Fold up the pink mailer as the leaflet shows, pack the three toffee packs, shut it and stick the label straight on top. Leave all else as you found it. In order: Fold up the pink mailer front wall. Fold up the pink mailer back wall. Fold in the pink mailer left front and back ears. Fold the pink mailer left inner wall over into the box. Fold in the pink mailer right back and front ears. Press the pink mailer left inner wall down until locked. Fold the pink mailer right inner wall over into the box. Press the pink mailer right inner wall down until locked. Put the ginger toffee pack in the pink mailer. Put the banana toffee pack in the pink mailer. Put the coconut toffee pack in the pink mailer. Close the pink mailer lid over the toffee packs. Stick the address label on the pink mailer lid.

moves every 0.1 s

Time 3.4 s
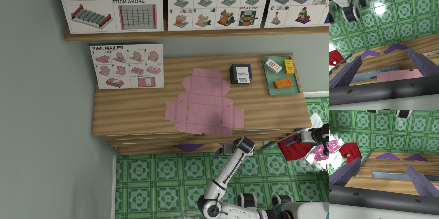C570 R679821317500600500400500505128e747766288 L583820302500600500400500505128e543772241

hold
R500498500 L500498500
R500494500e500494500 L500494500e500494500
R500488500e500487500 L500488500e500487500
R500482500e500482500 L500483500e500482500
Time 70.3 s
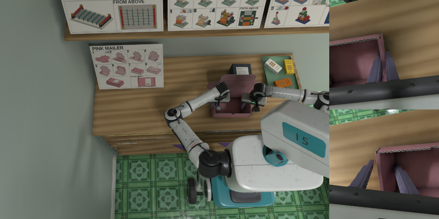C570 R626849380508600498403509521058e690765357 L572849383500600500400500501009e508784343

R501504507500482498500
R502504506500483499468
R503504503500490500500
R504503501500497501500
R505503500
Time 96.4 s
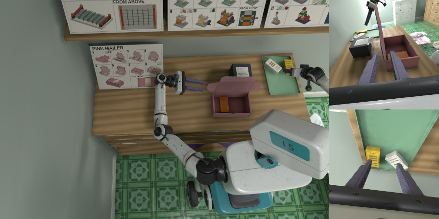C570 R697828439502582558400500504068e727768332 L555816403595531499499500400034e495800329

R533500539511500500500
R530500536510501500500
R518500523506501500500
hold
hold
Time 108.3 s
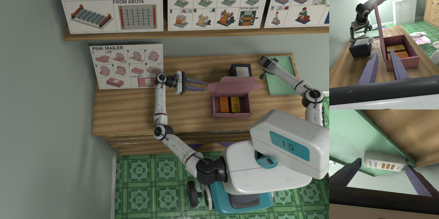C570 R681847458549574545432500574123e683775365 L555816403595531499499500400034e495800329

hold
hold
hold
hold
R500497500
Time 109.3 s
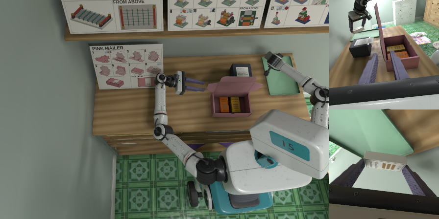C570 R679830456547574547429500571104e689767364 L555816403595531499499500400034e495800329

R488462474500488500500
R486463469500486500500
R485464468499486500500
R484466467499487500500
R483468465499487500500
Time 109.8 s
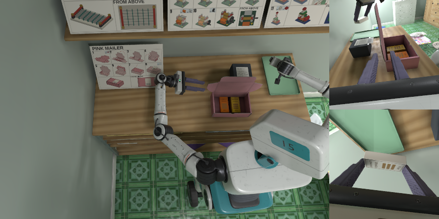C570 R671810438533574558413500550104e706757353 L555816403595531499499500400034e495800329

R482471462499488500500
R482474460499489500500
R480477459500490500500
R479480458500491500500
R479483457499492500500e507489490
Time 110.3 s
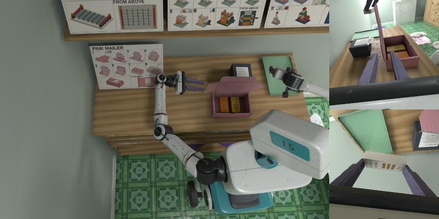C570 R661797416521574564405500532104e716752344 L555816403595531499499500400034e495800329

R478485457499492500500
R476488458499492500500
R472492460499492500500
R467501465499493500500
R463509472499494500500
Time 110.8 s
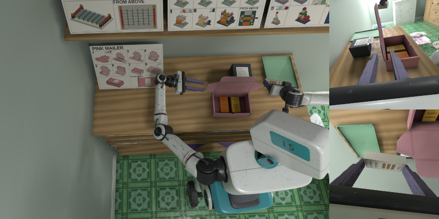C570 R646793394512574566402500518104e714746344 L555816403595531499499500400034e495800329

R460517481500494500500
R460523487500495500500e466496525
R461525491499496500500
R461526492499496501500
R461527493500496501500
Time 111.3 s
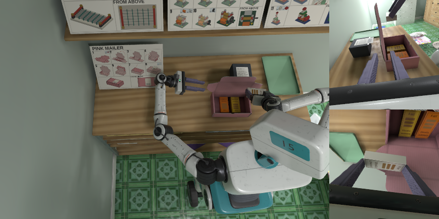C570 R624806388507574566400500510104e695746358 L555816403595531499499500400034e495800329

R461526493500496500500
R462526493500496500500
R462526493500496501500
R462526493500496501500
R464524494500496500500
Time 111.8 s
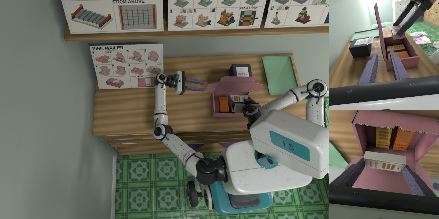C570 R603821385502574567400500503104e672753367 L555816403595531499499500400034e495800329

R478515496
hold
hold
hold
hold
hold
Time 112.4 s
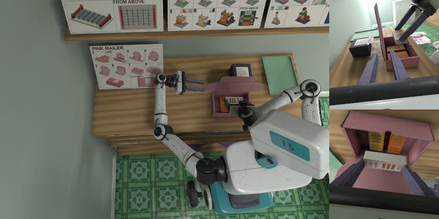C570 R600823384501574567400500502104e666755368 L555816403595531499499500400034e495800329

R500515506
R500531511
R500536509
R500531505
R500524502
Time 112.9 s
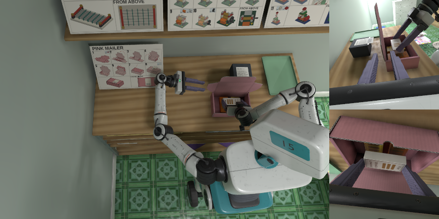C570 R600837388502574567400501502104e665763369 L555816403595531499499500400034e495800329

R500517501500500501510
R499509500
hold
hold
hold
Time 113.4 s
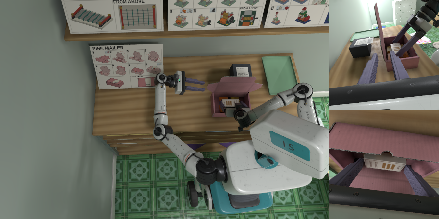C570 R599842388501574567400500502114e664765369 L555816403595531499499500400034e495800329

hold
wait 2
R500486498 L499500502
R500471496 L499500504
R500464491
R503464489499500500483
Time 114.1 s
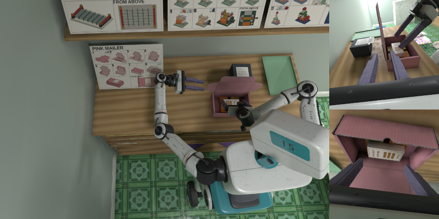C570 R599829385501574567400499502114e665759368 L555816404595531499499500400034e496799330

R514469495496498506500 L500500500
R526476503494496512466
R532479507492496515500
R532479508492496515460
R531479507492495514466
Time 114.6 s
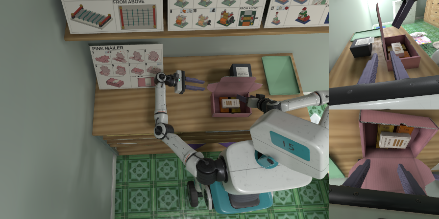C570 R614816387478580556403476496065e699755358 L555816404595531499499500400034e496799330

R531480507492495514471
R531480508492496514500
R531479510492496514485
R530479511492496515500
R529480511492496515487
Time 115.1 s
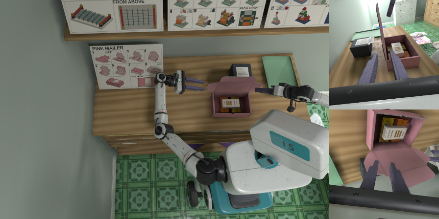C570 R631804392452577541414449494021e728760331 L555816404595531499499500400034e496799330

R527481512492496515500
R525482513492495514491
R522486513492495514500
R518491513492495515491
R514499512492495515500
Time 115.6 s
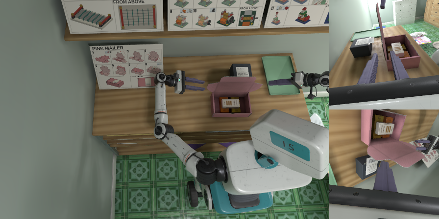C570 R643797399428565524432427497000e733764321 L555816404595531499499500400034e496799330

R510506512492496515500
R506514512492496514500
R503519511492496514500
R500521509493496513500
R499521508495497511500
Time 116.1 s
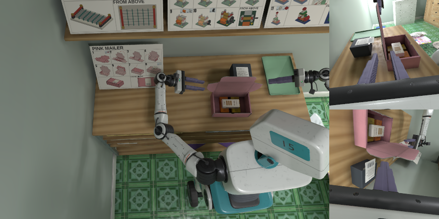C570 R646806405412546510454411504000e730769327 L555816404595531499499500400034e496799330

R498519507495497509500e491521513
R497518506495497509500e488535514
R498520507495497509500e485543511
R499519506493499509500e484540509
R500512503479505506500e490522505
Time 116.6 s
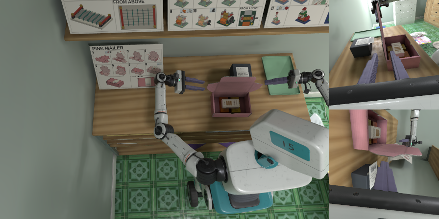C570 R645816408405531501469406516000e723787334 L555816404595531499499500400034e496799330

R500504501463512502500
R500500501456514501500
R500500500455515501500
R500500500455515500500 L500500500
R500500500455515500500
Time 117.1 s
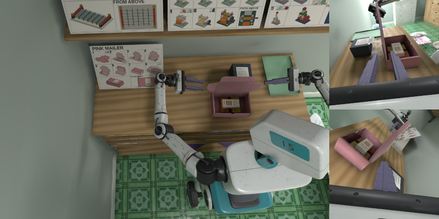C570 R645816409405531501485451586000e723787334 L555816404595531499499500400034e496799330

R500500500454515501500
R500500500456514501500
R500500500472509501500
R500499500490504500500
hold
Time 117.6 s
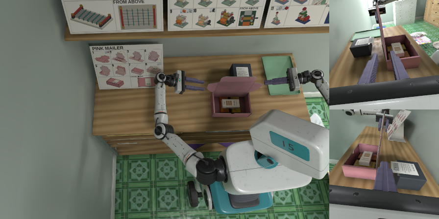C570 R645816409405531502502500600000e723785335 L555816404595531499499500400034e496799330

R500500500
R499501500 L502500500500500500496
R495500500e499497503 L519500500
R489500500500499500500 L539500500500500500492
R487500501 L549500499
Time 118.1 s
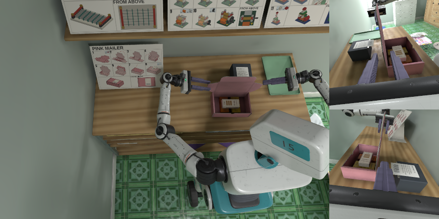C570 R642816409405531501501500600000e723784335 L566816404595531499498500400030e497801330

R487501501 L549500500500499500488
R487500501 L549500499
R487499500500499500500 L547500499500499500500
R492499500 L530500500
L510500500
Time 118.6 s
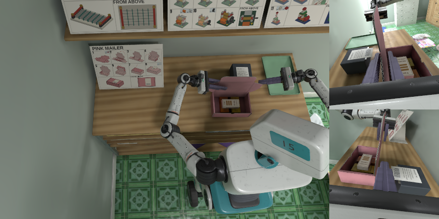C570 R636816409405531500500500600000e721785337 L588816404595531499499500400022e504805332

hold
R500500500 L499500500500500500478
hold
hold
hold
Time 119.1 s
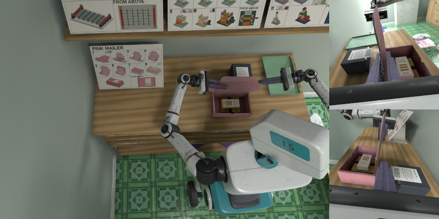C570 R636816409405531500500500600000e721785337 L588816404595531499499500400003e504805332

hold
hold
R500500499
R497500491 L500502501
R494500481500500500514 L500504501
R492500476 L500505500
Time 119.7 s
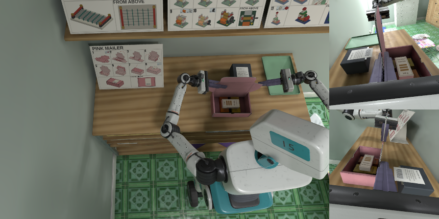C570 R635816405405531500500500600000e723785334 L588816404595531499499500400002e504805332

R489501478500500501536
R483501489 L500505502
R480500502500499500540
R486500505500499500526
hold
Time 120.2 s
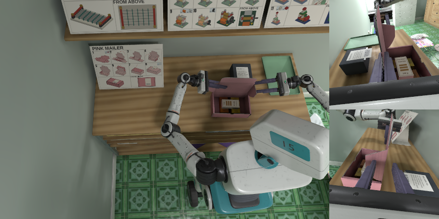C570 R628816401405531501501500600044e724785333 L588816403595531498497500400002e504805333

hold
R497501501499500500492
R480501501
R461501503500500500476
R452500504e483504521
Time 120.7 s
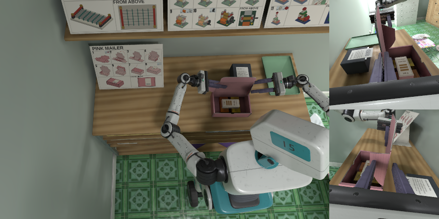C570 R620816401405531501501500600044e721787336 L588816404595531499500500400002e504805332

R455500505
R472499504
R490500502
hold
R501501501500500500480
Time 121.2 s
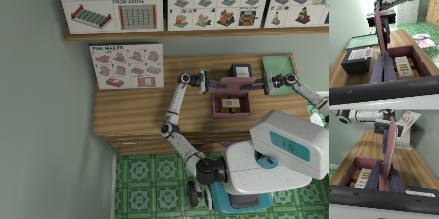C570 R607816403405531501501500600020e716787342 L588816404595531500500500400002e504805332

hold
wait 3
R501503501 L500503500
R501505501 L500501500500500500520
R501506501 L500500500
hold
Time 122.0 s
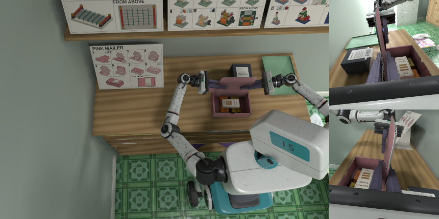C570 R607816402405531500500500600010e716787342 L588816403595531499499500400021e504805332

hold
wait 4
L500501502
hold
hold
hold
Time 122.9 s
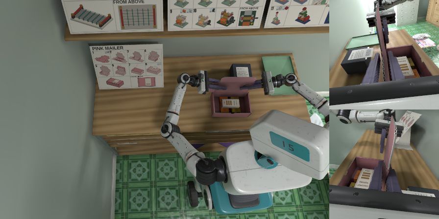C570 R607816402405531500500500600010e716788342 L587816404595531500499500400022e504805332

L479500501
L457500501
L448500502
L450501502
L450500502
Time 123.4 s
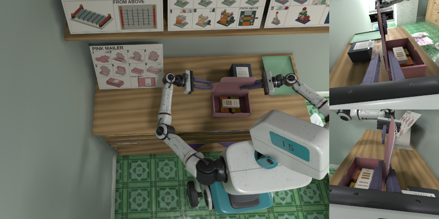C570 R607816403405531500500500600010e716788342 L564816404595531500500500400022e498802330

L453501503500501500478
L471501513
L495500521
L521500515
L534501503
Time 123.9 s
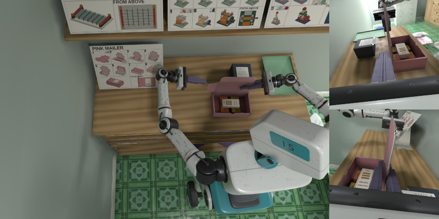C570 R607816403405531500500500600010e716787342 L559816410595531498498500400000e502796336

L526502489
L513501481
L508500478
L511500478
L517500480
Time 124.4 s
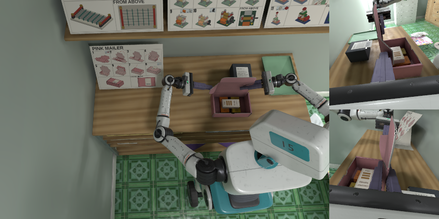C570 R607816402405531499499500600010e716788343 L567816400595531500500500400000e495803327

L521500484
L522500491
L519500496
L512501499
L506501500
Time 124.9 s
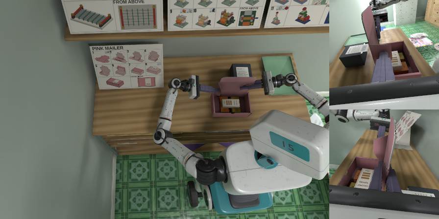C570 R607816403405531500500500600010e716788342 L575816396595531500499500400000e495806324

hold
hold
R500506495508500499500 L501504495
R500506490515500499500 L499506489
R500507488518500499500 L499509488
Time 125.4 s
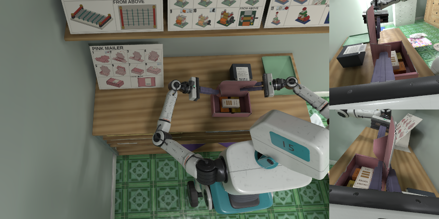C570 R607816400405530505500486599010e718788340 L575817393595531499499500400000e494807322

R500507488519500499500 L500510489
R500508488519500499500 L500511490
R500508488519500499500 L500511491
R500509488519500499500 L500512492
R500509489519499499500 L501512492
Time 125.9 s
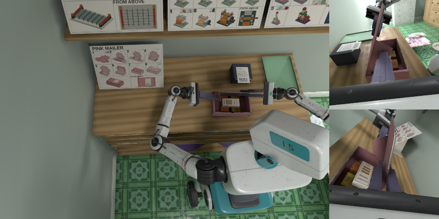C570 R608819393405527516501452588010e724790331 L575822387595531499499500400000e491810316

R500509488518499499500 L501513492
R499510489518499499500 L498511493500499502500
R499510489517499499500 L486502492500499507500
R499511490517499499500 L476488489500500513500
R499511490517499499500 L479473486500501515500
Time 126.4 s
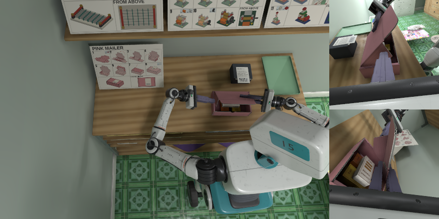C570 R608823388405521525501425566010e726795323 L568821381590543500499500400000e485807311

R499510491515499500500 L491464483500501514500
R499507494509499500500 L504464482500500513500
L516469483500500512500
L530482487499500508500
L542495491499500505500
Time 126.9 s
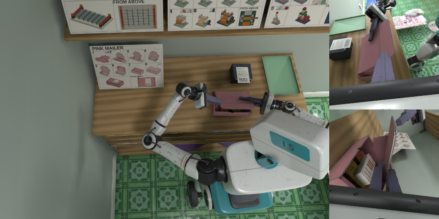C570 R608826386405518527500418557010e726800319 L576806373579561500500500400000e481795316

L547501493500501503500
L547501493500501502500
L547501493500500502500
L544503493
L527511490
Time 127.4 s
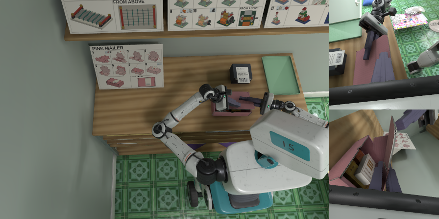C570 R608826386405518527500418557010e726800319 L601808369577564499499500400000e493796330

L508520488500500500500
L499526490
L499529493
L499530499
L499530506
